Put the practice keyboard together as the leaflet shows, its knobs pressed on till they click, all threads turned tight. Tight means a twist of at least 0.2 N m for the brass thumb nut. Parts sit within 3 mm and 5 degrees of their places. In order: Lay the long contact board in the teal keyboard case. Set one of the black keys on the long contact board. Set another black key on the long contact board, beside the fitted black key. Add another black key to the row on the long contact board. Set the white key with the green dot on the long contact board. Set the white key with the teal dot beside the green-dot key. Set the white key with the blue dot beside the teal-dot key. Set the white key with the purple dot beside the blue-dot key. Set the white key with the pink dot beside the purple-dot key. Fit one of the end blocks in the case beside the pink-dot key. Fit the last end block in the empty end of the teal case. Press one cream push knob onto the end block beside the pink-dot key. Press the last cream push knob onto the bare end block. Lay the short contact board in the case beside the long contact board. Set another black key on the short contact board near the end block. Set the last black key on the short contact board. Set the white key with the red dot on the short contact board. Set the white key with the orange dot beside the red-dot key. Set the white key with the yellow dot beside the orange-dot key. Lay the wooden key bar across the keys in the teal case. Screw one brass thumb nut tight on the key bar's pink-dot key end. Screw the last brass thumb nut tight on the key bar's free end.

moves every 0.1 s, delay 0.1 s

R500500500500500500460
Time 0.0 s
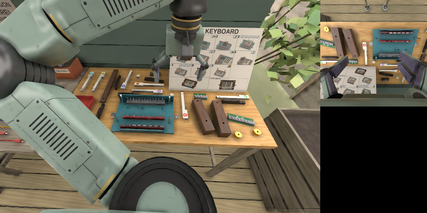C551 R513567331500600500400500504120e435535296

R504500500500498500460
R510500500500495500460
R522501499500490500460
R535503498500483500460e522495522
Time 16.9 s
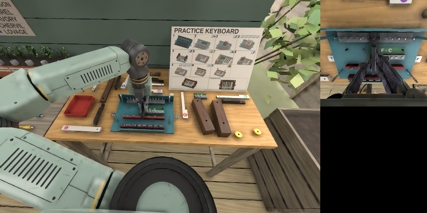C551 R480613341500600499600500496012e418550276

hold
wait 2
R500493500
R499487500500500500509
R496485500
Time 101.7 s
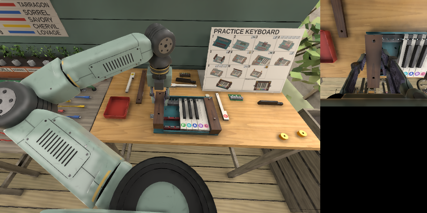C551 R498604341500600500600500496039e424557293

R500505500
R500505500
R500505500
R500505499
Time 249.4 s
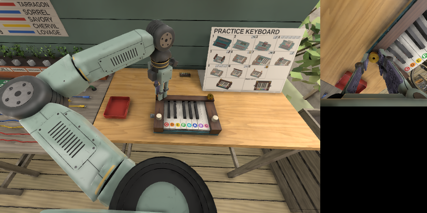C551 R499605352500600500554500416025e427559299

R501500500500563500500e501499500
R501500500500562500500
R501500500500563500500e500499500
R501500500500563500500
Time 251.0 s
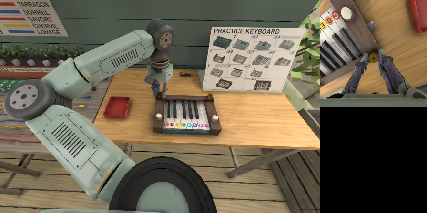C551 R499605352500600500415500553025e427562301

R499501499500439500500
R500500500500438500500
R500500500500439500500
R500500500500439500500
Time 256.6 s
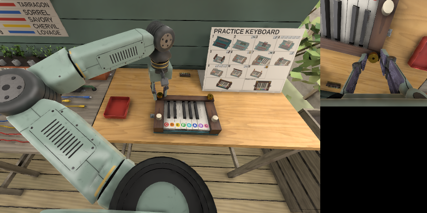C551 R499605352500600500406500467035e427552297

R500500500500438499500e501492496
R500500500500438499500e501495497
R500500500500438500500e499502500
R500500500500438500500e501498500
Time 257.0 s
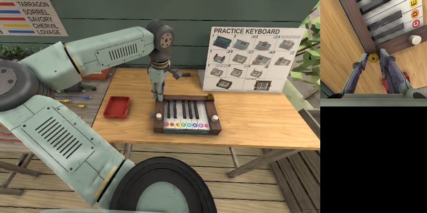C551 R499605352500600500467500405033e428547295

R500500500500438500500e499503501
R500500500500439500500e500498499
R500500500500439500500e499503501
R500500500500438500500e500498499
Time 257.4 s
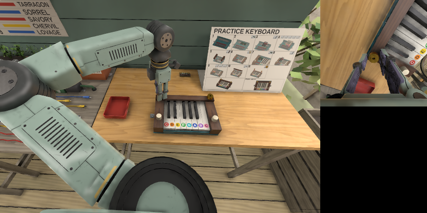C551 R499605352500600500554500416033e428547295

R500500500500438500500e499503500
R500500500500438500500e501498499
R500500500500439500500e500502501
R500500500500438500500e500497499
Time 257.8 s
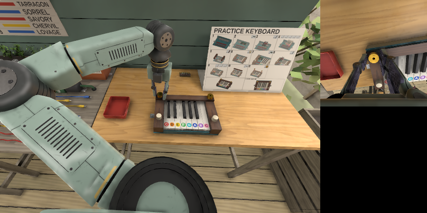C551 R499605352500600500600500491033e428547295

R500500499500439500500e499503501
R500500500500437500500e500498499
R500500500500438500500e500503501
R500500500500438500500e502497500
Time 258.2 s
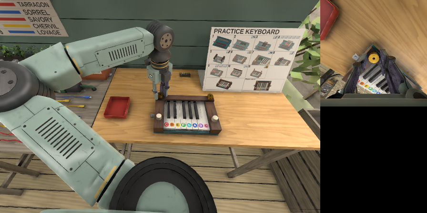C551 R499605352500600500570500571033e428547295

R500500500500437500500e500502501
R500500500500447500467e500500500
R500500500500489500500
R500500500500534500500
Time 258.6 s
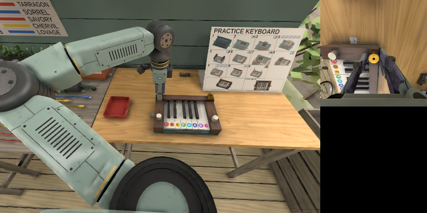C551 R499605352500600500498500600031e428547295

R500500500500557500500
R500500500500563500500e497523508
R500500499500562500500
R500500499500562500500
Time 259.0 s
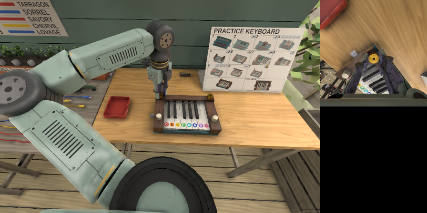C551 R499605352500600501571500571025e427554297

R500500499500562500500e500505502
R500500499500562501500
R500500499500563501500e501500501
R500500499499562501500e501497500
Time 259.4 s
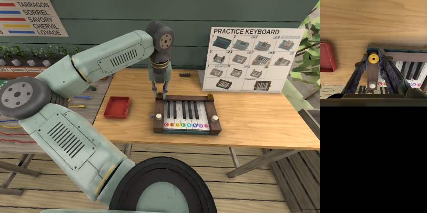C551 R499605352500600501599500489025e427559299

R500500499499562501500
R499500499499563501500e500496499
R499500499500563501500
R499500499500561501500e500497499
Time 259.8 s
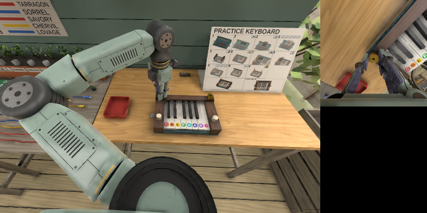C551 R499605352500600500553500415025e427559299

R499500499500562501500e500498499
R499500499500562501500e500500500
R499500500500561501500e500497499
R499499500500561500500
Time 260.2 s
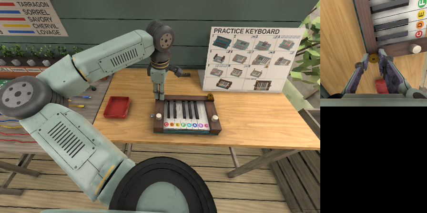C551 R499605352500600500466500406025e427559299

R499499500500561500500e500498499
R499499500500561501500e500497499
R499499500500562501500e500502501
R499499500500563501500e500498500
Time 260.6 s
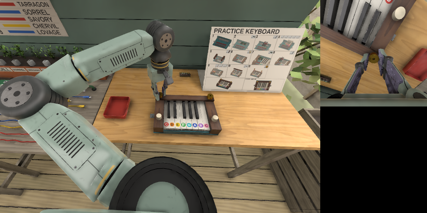C551 R499605352500600500405500467025e427558299

R499499500500562501500
R499499500500557500500e500509503
R500499501500537500500
hold
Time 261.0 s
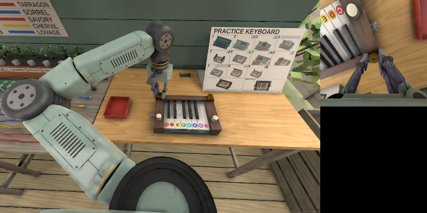C551 R499605352500600500413500549025e427561300

hold
R500499500500500500500
hold
R500499500500496500510
R500499501500475500508
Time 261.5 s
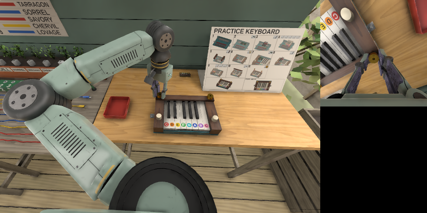C551 R499605352500600500415500553025e427562300

R500500501500452500500
R500500500500440500500
R500500499500438500500
R500500499500438500500
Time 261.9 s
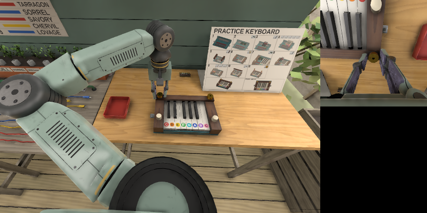C551 R499605352500600500401500488033e427557299

R500500500500438500500e503475491
R500500500500438500500
R500500500501437500500e501492497
R500500500501438500500e499500499
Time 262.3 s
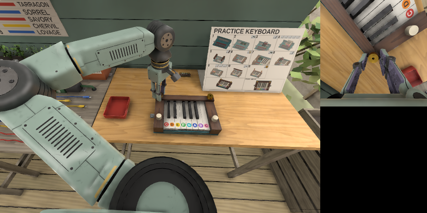C551 R499605352499600500447500415033e429547296

R500500501500438499500e499505501
R500499500500438499500
R500500500500438500500e500500500
R500500500500438500500e500499500
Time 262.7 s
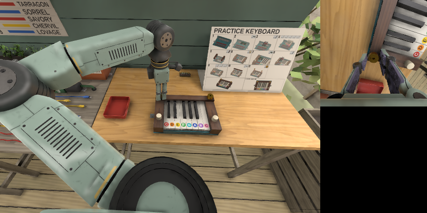C551 R499605352500600500534500406033e428547295

R500501500500438500500e499504502
R499500500500438500500e501497499
R500500500500439500500e500502501
R500499500500438500500e501497499
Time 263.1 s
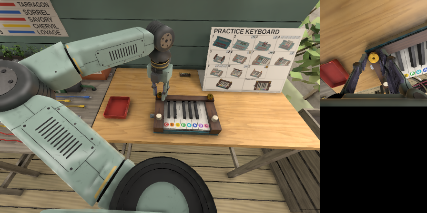C551 R499605352500600500595500468033e428547295

R500500500500438500500e499503501
R500500500500437500500e500498499
R500500500500438500500e499503501
R500500500500439500500e501497499
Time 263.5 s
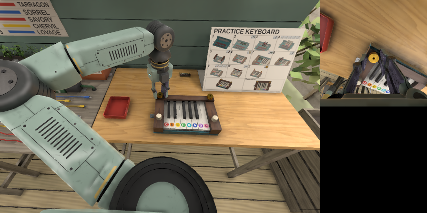C551 R499605352500600500583500555033e428547295

R500500500500439500500e500502501
R500500500500438500500e500498499
R500500500500446500467
R500500500500488500500
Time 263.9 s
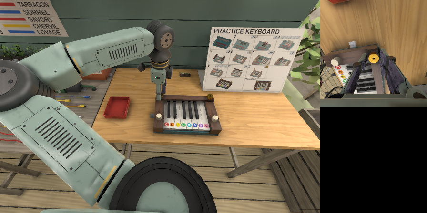C551 R499605352500600500511500599033e428547295

R500500500500533500500
R500500500500557500500e495525508
R500500500500562500500
R500500500500562500500
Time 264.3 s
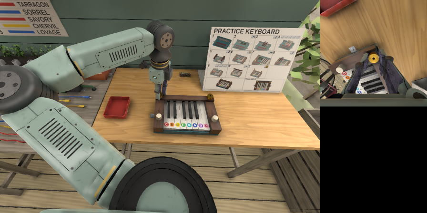C551 R499605352500600500552500585025e428550296

R500500500500563500500
R500500499500562500500
R500500499500562500500e500503501
R500500499500562500500
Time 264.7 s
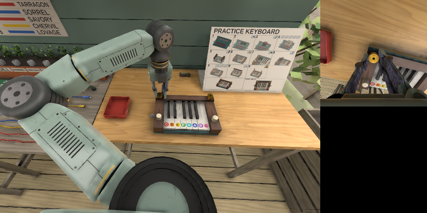C551 R499605352500600501599500512025e427558299

R500500499500562501500e500499500
R500500499500562501500e501498500
R500500499500562501500e501500501
R499500499500562501500e501498500
